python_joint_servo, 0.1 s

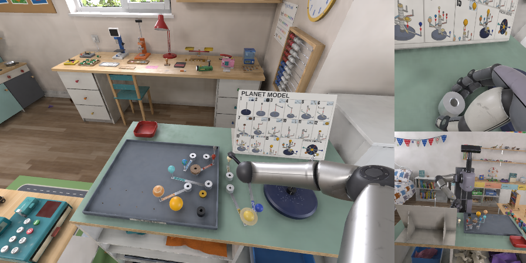R joints 101 52 46 101 -136 -67 152, 544 -292 816, 36 10 -93, 26 -96 0, 36, tips 14 14 104, 20 63 106, 5 63 105, -8 35 49. Torso joints 757. Base. Head -8 41. Camera 135 -14 1438, 75 -10 -66, -14 -99 0
arm.servo_j([1.764, 0.911, 0.802, 1.759, -2.374, -1.168, 2.651])
arm.gripper.move(0.036)
arm.move_thumb(0.014, 0.014, 0.104)
arm.move_index(0.020, 0.063, 0.106)
arm.move_middle(0.005, 0.063, 0.105)
arm.move_ring(-0.008, 0.035, 0.049)
torso.move(0.757)
base.move(0.000, 0.000, 0.000)
head.move(-0.139, 0.714)

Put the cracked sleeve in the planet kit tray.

arm.gripper.move(0.041)
arm.move_thumb(0.013, 0.013, 0.104)
arm.move_index(0.020, 0.066, 0.105)
arm.move_middle(0.005, 0.066, 0.105)
arm.move_ring(-0.008, 0.035, 0.053)
